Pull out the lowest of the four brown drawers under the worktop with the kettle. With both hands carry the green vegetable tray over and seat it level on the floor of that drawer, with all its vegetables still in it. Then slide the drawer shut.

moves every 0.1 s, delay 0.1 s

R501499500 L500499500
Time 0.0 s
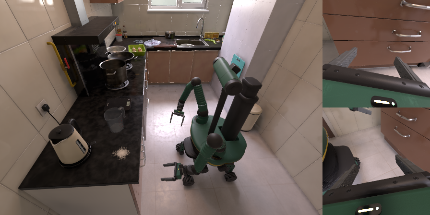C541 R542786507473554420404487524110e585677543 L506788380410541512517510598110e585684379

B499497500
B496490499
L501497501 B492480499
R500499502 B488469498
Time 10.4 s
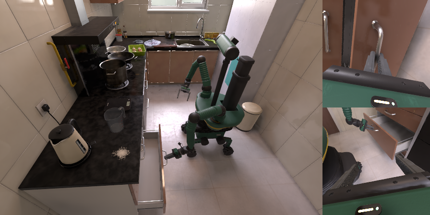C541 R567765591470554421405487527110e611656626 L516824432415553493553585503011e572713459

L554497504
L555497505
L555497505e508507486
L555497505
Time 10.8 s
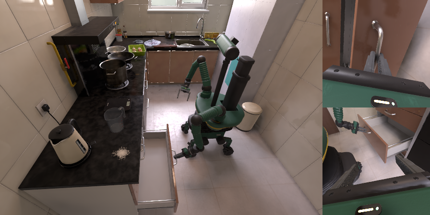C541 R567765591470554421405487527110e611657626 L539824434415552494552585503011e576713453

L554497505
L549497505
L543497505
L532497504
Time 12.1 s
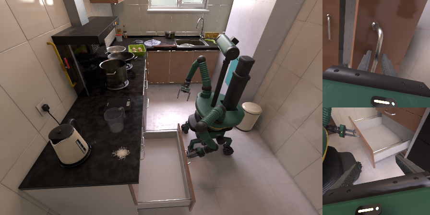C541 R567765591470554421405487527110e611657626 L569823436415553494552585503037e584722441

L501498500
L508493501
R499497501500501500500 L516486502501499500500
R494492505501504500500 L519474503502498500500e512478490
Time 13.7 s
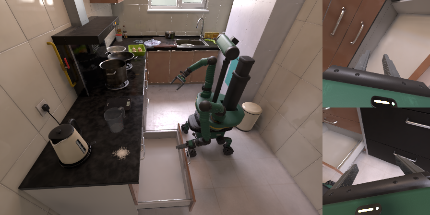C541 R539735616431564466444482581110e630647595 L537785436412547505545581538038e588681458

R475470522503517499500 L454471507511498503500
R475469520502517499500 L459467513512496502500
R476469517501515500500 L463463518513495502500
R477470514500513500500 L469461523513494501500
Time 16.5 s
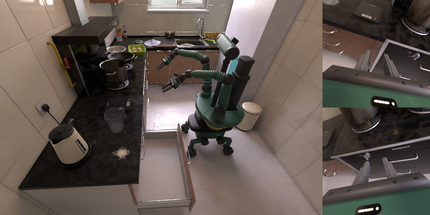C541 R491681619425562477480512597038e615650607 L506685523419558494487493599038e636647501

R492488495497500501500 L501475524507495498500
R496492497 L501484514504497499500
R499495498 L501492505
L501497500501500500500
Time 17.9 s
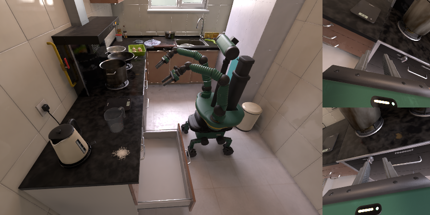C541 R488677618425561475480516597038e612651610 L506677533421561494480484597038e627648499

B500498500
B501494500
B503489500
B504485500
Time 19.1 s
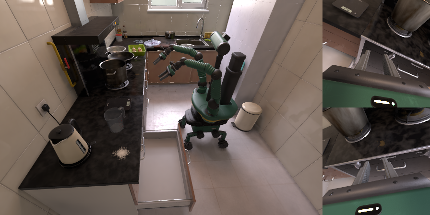C541 R480676644424561475480515597038e604651634 L498677559421561494480484597038e620648523

B512450499
B513448500
B513445500
B513442500
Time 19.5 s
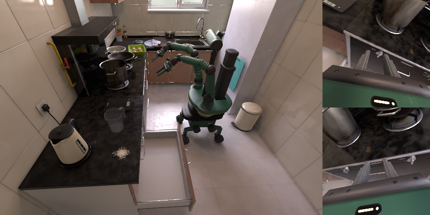C541 R473676667425561475480515597038e597651656 L490677582421561494480484597038e613648545

B514439500
B515436500
B516435500
B516434500
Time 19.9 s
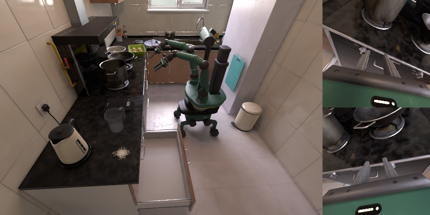C541 R464676694425561475480515597038e589651683 L482677609421561494480484597038e605648572

B516432499
B516430499
B517430500
B517429500
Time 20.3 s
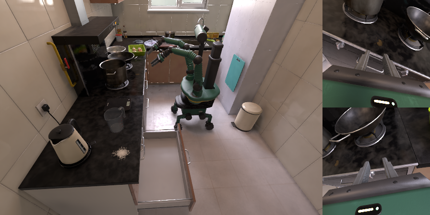C541 R455676725424561475480516597038e580651713 L473677640421561494481484597038e595648602

B517429500
B517429500
B516429500
B516430500
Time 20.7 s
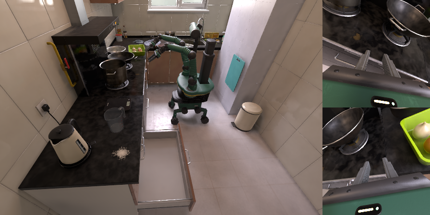C541 R447677752424561475480516597038e570651744 L464677667421561494481484597038e586648633

B517430499
B516431499
B516433500
B516435500
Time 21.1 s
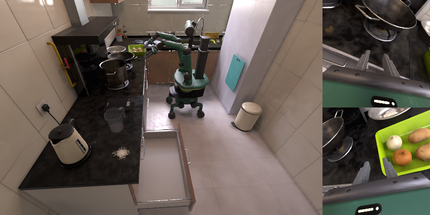C541 R436677787425561475481516597038e561651775 L454677702421561494481484597038e576648664

B515436500
B514438500
B514440500
B514443499
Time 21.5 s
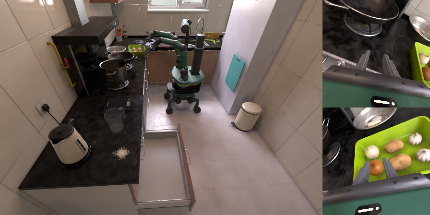C541 R429677812424561475481516597038e553651803 L446677727421561494481484597038e568648692

B513446499
B512449500
R502497498500500500500 B511452500
B510456500
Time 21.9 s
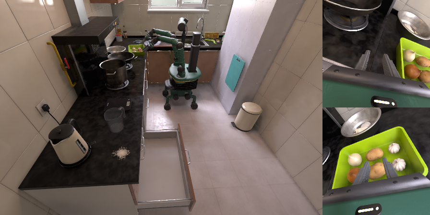C541 R421677836424561475481516597038e545651827 L439677751421561494481484597038e560648716

B510460500
B509463500
B508466500
B507470500
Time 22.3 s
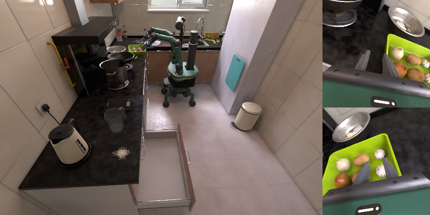C541 R416677854425561475481516597038e540651846 L433677769421561494481484597038e555648735

B506475500
B505480500
B504484500
R501498498 B503488500
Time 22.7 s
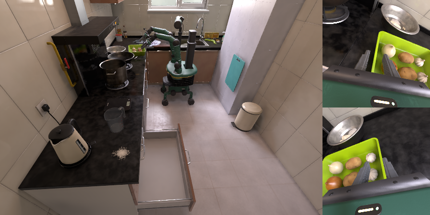C541 R413677866425561475481516597038e536651857 L430677781421561494481484597038e551648746

B502492500
hold
hold
hold
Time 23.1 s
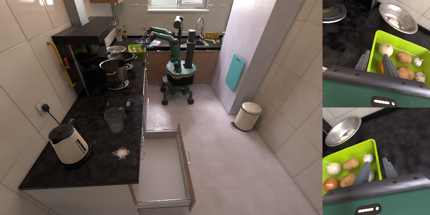C541 R411677870425561475481516597038e535651861 L429677785421561494481484597038e550648750

R497504497500500500496 L496505498500500500496
R492512496500500499500 L490512498500501499500
R485520493501500498500 L483520496500501498500
R482523490501501498500 L478524495501501498500
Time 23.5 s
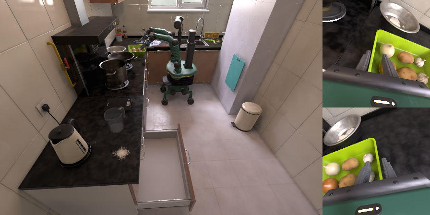C541 R410679868425561475481516597034e534652861 L427679784421561495481484597034e548648749

R482522490 L478523495
R483518492 L481519496500501499500
R484515494500500500500 L483515498
R484514494 L482514498
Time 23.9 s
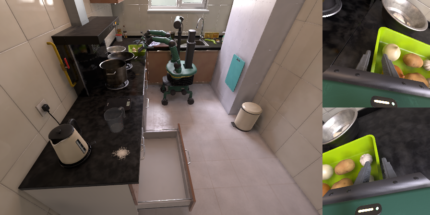C541 R402689864426563476482516597034e528654863 L417690782423564496482484597034e538651746

R485512494 L484512499
R488509495 L487510499
R494504497 L494504499
R499500498 L499500499
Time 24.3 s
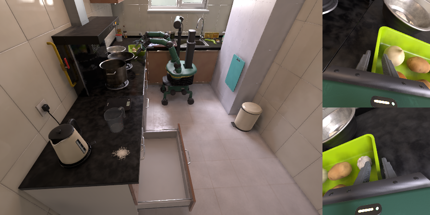C541 R394696862426563476482516597034e522657864 L410696781423564496482485597034e530654745

hold
R501498500501500500466 L501498499501500500466
hold
R501498499500500500500
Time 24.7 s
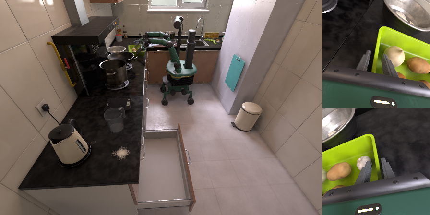C541 R394696862426563476482515597030e521657864 L410696781423564496482484597033e530654745

hold
hold
hold
hold
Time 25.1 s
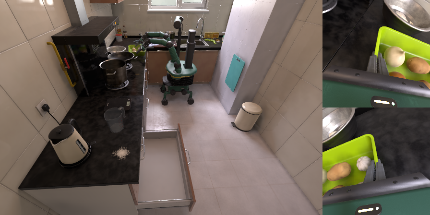C541 R394696862427563476482516597003e521657864 L409696781423564496482484597002e530654745

hold
R501490499 L501491499
R502482499 L502483499
R507472499501501501500 L505473499499501501500
R514468500501502501500 L509468499499502501500
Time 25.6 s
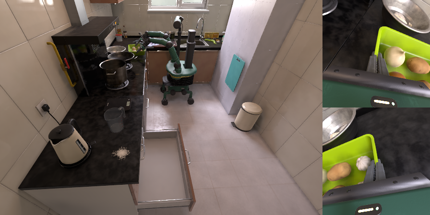C541 R394692862427564476482516597002e521658864 L409692781423564497482483597002e530654745

R525473501501503501500 L515473500499503501500
R534482502501505501500 L520482501499505501500
R539488502501506500500 L523488501499505500500
R539491502501505499500 L524491501499505500500
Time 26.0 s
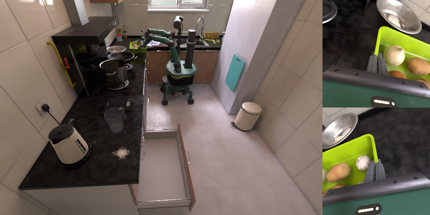C541 R403684863425563479487517598002e530652859 L414684782423563501487484598002e536651744

R531494501501504499500 L519494501499504500500
R523496501501503500500 L514496501499503500500
R512497500 L508497500
R505497500
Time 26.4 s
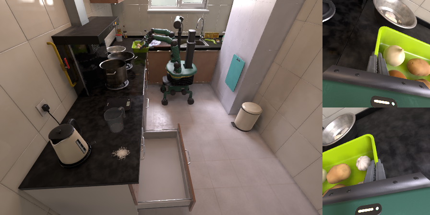C541 R417682864424563484494517598002e543648852 L422682782423564506494484598002e545649745

hold
R501497499501500500500
hold
R502497499
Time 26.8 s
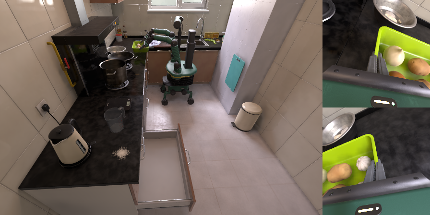C541 R417682865424563485494516598002e543648852 L422682783423564506494484598002e545649746

hold
B497504500
B492511500
B486519500
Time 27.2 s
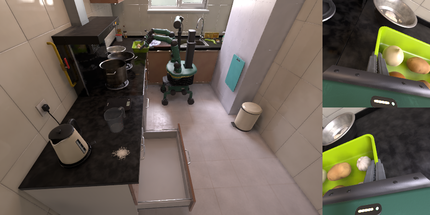C541 R417683865424563484494517598002e544648851 L422683782423564506494484599002e546649745

B481526500
B476533500
B472538501
B468543501
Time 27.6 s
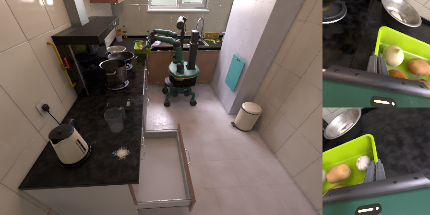C541 R428683851424563485494517598002e553648840 L433682769423564506494484598002e555649734

B465548500
B462551500
B461553501
B461554501
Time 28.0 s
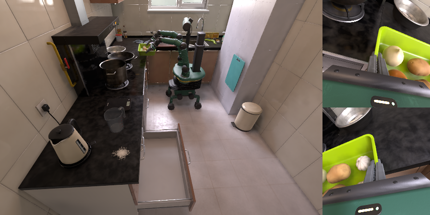C541 R445682830424563485494516598002e569648820 L451682748423564506494484598002e572649714

B461553500
B461552500
B463549501
B467546501
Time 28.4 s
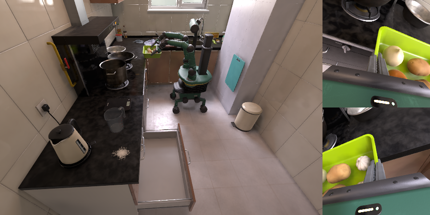C541 R464682808424563484493516598002e588648798 L470682725423564505493484598002e590649692

B470541500
B474535500
L502497501 B479529501
B484522500
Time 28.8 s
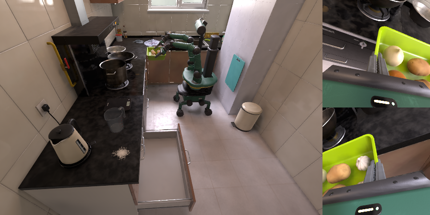C541 R477682792424563484493516598002e603648780 L482682710423564506493483598002e605649674

B489515500
B495507500
B499503500
B500505500
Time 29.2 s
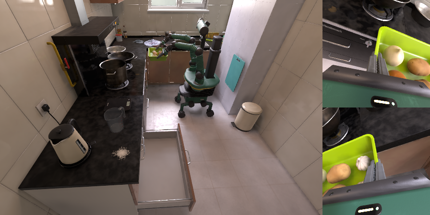C541 R482682785424563484493516598002e608648774 L488682703423564506493483598002e611649667

B500510500
B500515500
B500520500
B500525500
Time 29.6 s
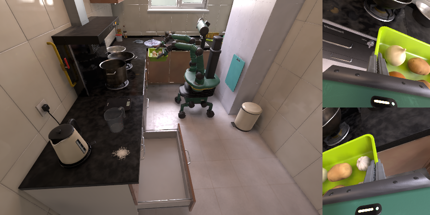C541 R482682782424563484493517598002e609648769 L488682700423564505493484598002e611649663

B500529500
B500533500
B499537500
B499541500
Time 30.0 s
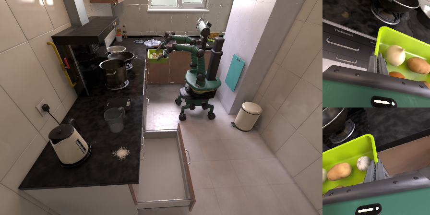C541 R483682769424563484493516598002e610648756 L489682687423564505493484598002e612649650

B500545500
B500550500
B499553500
B499556500
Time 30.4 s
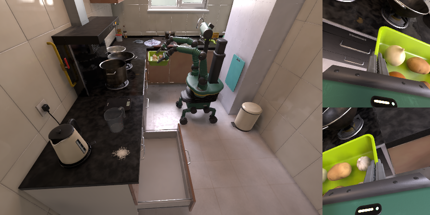C541 R485683746424563484493517598002e611648736 L491683664423564505493484598002e614649630

B500559500
B500562500
B499564500
B499566500
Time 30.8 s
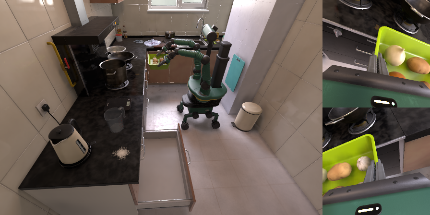C541 R487682723424563484493516598002e613648710 L492682641423564505493484598002e616649604

B499568500
B499570500
B499571500
B499572500
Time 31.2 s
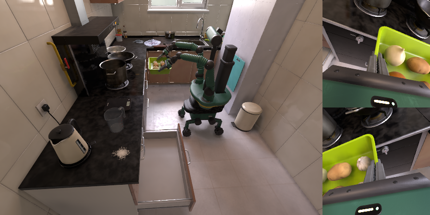C541 R490682688424563484493516598002e616648680 L495682606423564505493484598002e618649574

B499572500
B500573500
B500573501
B499573501
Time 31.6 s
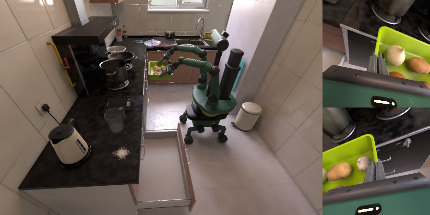C541 R492682660424563484493516598002e618648648 L498682578423564505493484598002e621649541

B499572500
B499571500
B499569500
B500568500
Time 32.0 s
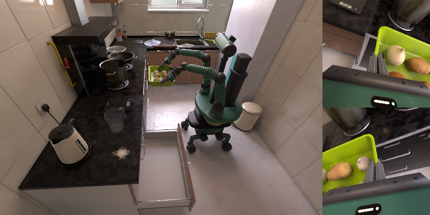C541 R495682623424563484493516598002e621648615 L500682541423564505493484598002e624649509

B500566500
B499564500
B499561500
B499559500
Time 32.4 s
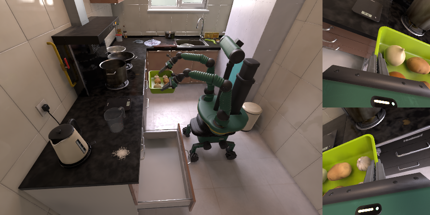C541 R497682594424563484493516598002e623648586 L503682512423564505493484598002e626649479

B499556500
B500552500
B500549500
B500545500
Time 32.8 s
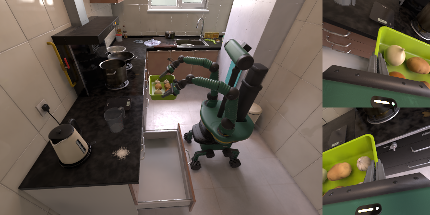C541 R499682569424563484493516598002e625648560 L505682487423564505493483598002e628649454

B499541500
B499537500
R502497501501500500500 B500533500
B500529500
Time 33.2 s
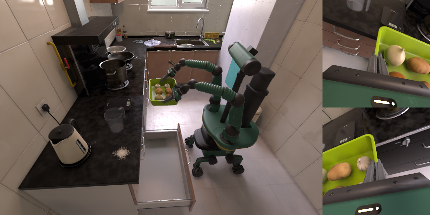C541 R500682552424563484493516598002e627648542 L506682470423564505493483598002e629649436

B500525500
B500520500
B500514500
B500509500
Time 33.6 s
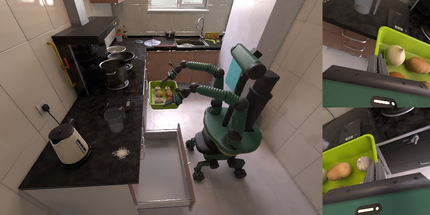C541 R501682542424563484493516598002e627648530 L507682460423564506493483598002e630649424

B500505500
hold
hold
hold
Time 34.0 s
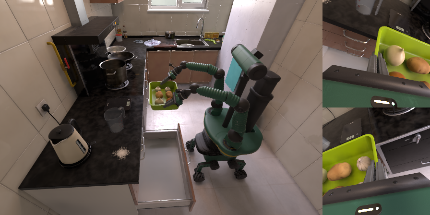C541 R501682539424563484493516598002e628648528 L507682457423564505493483598002e630649422

hold
hold
R502503495500500500500 L502503495
R503511491 L503511491
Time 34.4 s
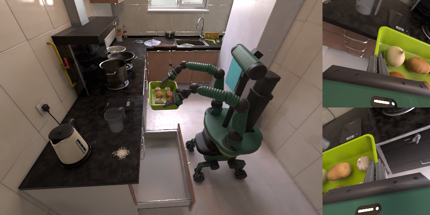C541 R501682540424563484493516598002e628648528 L507683458423564505493484598002e630649422

R503520485 L503521485
R504527480 L504528480
R504536475 L504536475
R504541472 L505542473
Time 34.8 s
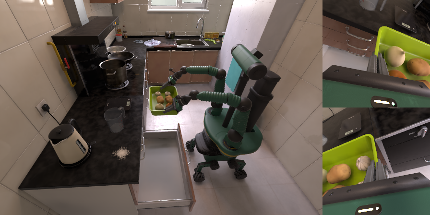C541 R501694533424563484493516598002e630648526 L507694451423563506494483598002e634648422

R504544470 L505544471
R504544470 L505545471
R504545470 L505545471
R504544470 L504545471
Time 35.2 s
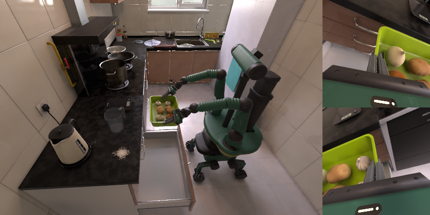C541 R502714521424563485494516599002e630648524 L508714439423563506494483598002e635648422

R504543471 L504542473
R504540473 L505539475
R504535476 L505534479
R504529481500500500500 L504528484499500499500
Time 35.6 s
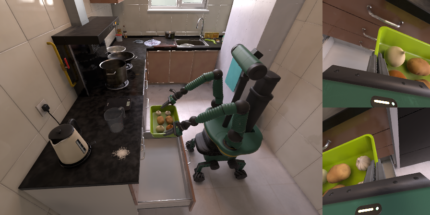C541 R503731511424563485494516599003e623649527 L509732429423563506494483598002e629649417

R504525483 L503523486e485504510
R503525482 L503525486
R502533478 L503533481498500500500
R502542473 L502542477
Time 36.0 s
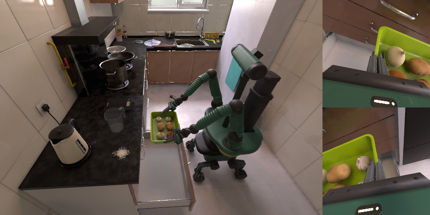C541 R504746502424563485494515599003e614653536 L510746420423563506494482598002e622651421

R502546471 L502546475
R502546470 L502546474
R503546471 L503547475
R501546472 L502548476
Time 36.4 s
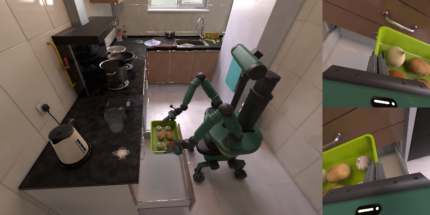C541 R504764492424563485494516599003e595665543 L510764410423563506494483598002e607658419

R499547473 L499548478
R497547475e462545486 L497548480498501500500
R494546478 L494547484
R491545481 L492545487
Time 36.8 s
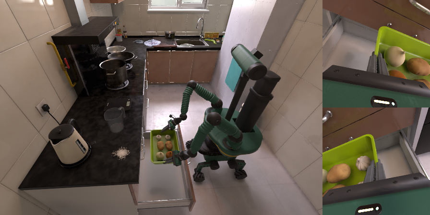C541 R503788481424563485494515599002e577684541 L509789399423564507494483598002e591672414

R489543484 L490544490
R487542486 L488543493
R485541489 L486542496
R483541491499501500500 L484541498
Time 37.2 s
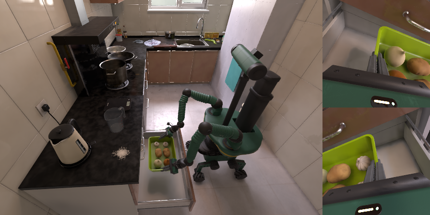C541 R498808475424563485493515599002e567704536 L503808393423564506494483598002e579690409

R482540492 L483541499
R481539492e494539481 L482540500e489546491
R482536493 L483538501
R485532493 L485534501
